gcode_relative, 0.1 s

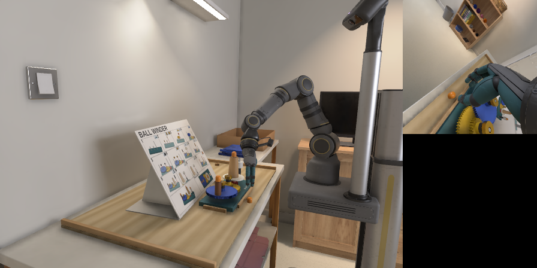R 287 342 86, 0 0 -100, -19 98 0, 30, tips 13 18 104, 20 61 105, 5 61 105. Base. Camera 68 1223 391, 42 -90 -15, -91 -43 1

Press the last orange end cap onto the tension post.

G91 G1 X0.0 Y-0.1 Z-6.2 A0.0 B0.0 C0.0 S30.6
